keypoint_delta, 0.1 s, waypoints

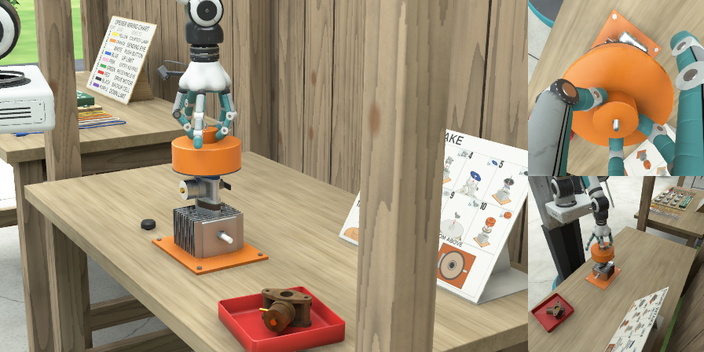R -120 392 1684, 0 100 0, 98 0 21, 43, tips 0 -29 146, 90 -29 145, 17 24 146, -17 24 146, -90 -29 145. Base. Camera 1395, 0 28 96, 100 0 0

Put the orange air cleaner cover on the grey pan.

R500501500513499504486499497t500501499i500500500m499499499r501499499l499499500 B500500500
